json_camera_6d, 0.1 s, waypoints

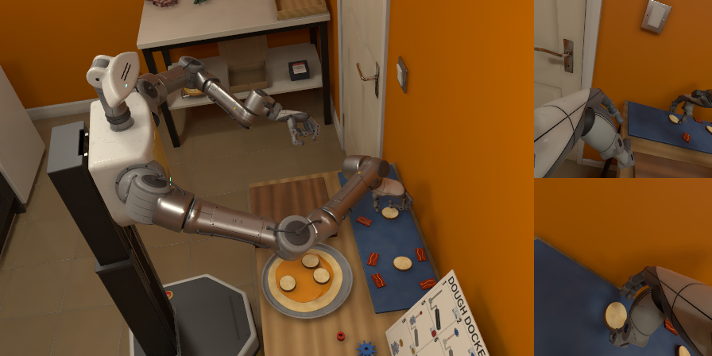R 402 95 1676, 12 71 69, 99 -9 -8, 64, tips 12 11 134, 26 91 136, 7 91 135, -11 44 71. L 147 -128 1817, 40 92 -7, -90 37 -23, 17, tips 16 -27 123, 18 -74 124, 7 -47 80, -11 -43 71. Base. Camera 1330, -12 -71 -70
{"right": {"position": [0.402, 0.095, 1.676], "rotation": [-0.005, -0.696, 0.718, 0.993, -0.086, -0.077], "gripper": 0.064, "thumb": [0.012, 0.011, 0.134], "index": [0.026, 0.091, 0.136], "middle": [0.007, 0.091, 0.135], "ring": [-0.011, 0.044, 0.071]}, "left": {"position": [0.147, -0.128, 1.817], "rotation": [0.183, -0.153, -0.971, -0.899, 0.373, -0.228], "gripper": 0.017, "thumb": [0.016, -0.027, 0.123], "index": [0.018, -0.074, 0.124], "middle": [0.007, -0.047, 0.080], "ring": [-0.011, -0.043, 0.071]}, "base": [0.000, 0.000, 0.000]}

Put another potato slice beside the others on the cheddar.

{"right": {"position": [0.401, 0.096, 1.675], "rotation": [-0.004, -0.698, 0.717, 0.992, -0.091, -0.084], "gripper": 0.064, "thumb": [0.012, 0.011, 0.134], "index": [0.026, 0.091, 0.136], "middle": [0.007, 0.091, 0.135], "ring": [-0.011, 0.043, 0.070]}, "left": {"position": [0.148, -0.127, 1.816], "rotation": [0.185, -0.149, -0.972, -0.900, 0.373, -0.228], "gripper": 0.017, "thumb": [0.016, -0.027, 0.123], "index": [0.017, -0.074, 0.124], "middle": [0.007, -0.047, 0.079], "ring": [-0.011, -0.043, 0.071]}, "base": [0.001, -0.001, 0.001]}
